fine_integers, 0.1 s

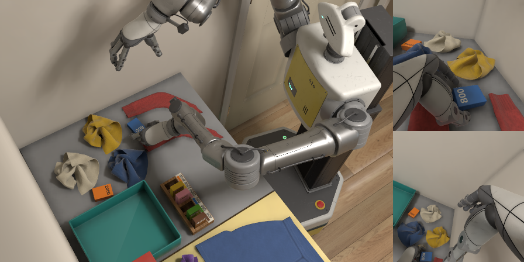R 677 -82 484, 0 0 -100, 100 0 0, 104, tips 9 -10 133, 25 112 135, 7 113 135, -11 113 131. L 676 -135 25, 25 -65 -72, -93 -36 0, 40, tips 12 -12 134, 16 -90 135, 7 -47 80, -11 -43 71. Base. Camera 873 760 1504, -22 -47 -85, -94 34 6
67710,-8181,48366,-22214,-22208,10,10370,876,-996,13307,2491,11225,13492,654,11268,13534,-1140,11308,13135,67581,-13523,2458,21210,-14568,8575,4047,1224,-1176,13376,1619,-8969,13516,708,-4718,7976,-1070,-4309,7082,0,0,0

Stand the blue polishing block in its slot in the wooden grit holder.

67722,-8188,48360,-22212,-22206,4,10370,877,-993,13308,2491,11222,13493,655,11266,13535,-1140,11305,13136,67612,-13481,1856,21291,-14481,8591,4072,1216,-1227,13376,1606,-8915,13538,672,-4711,7947,-1071,-4314,7011,-6,3,0
